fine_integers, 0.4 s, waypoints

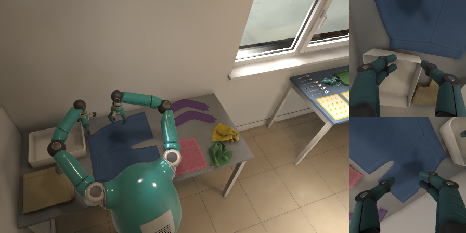R 504 -58 281, 3 7 -100, 71 70 7, 51, tips 0 -36 146, 12 31 147, -12 31 147. L 602 136 199, 0 1 -100, -100 5 0, 51, tips 0 37 146, 12 -31 147, -12 -31 147. Base. Camera -540 201 1567, 54 -36 -76, -49 -87 7
50389,-5788,28101,12059,28953,1219,5065,0,-3636,14590,1152,3139,14688,-1151,3140,14688,60185,13579,19859,-21637,22646,85,5108,0,3682,14610,1152,-3136,14700,-1152,-3136,14700,0,0,0

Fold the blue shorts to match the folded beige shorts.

52955,-10157,25562,15808,27124,1522,3277,0,-2696,14450,1152,2551,14541,-1152,2551,14541,60643,13206,18721,-21261,22999,76,4285,0,3014,14515,1152,-2806,14634,-1151,-2806,14634,-1,1,0
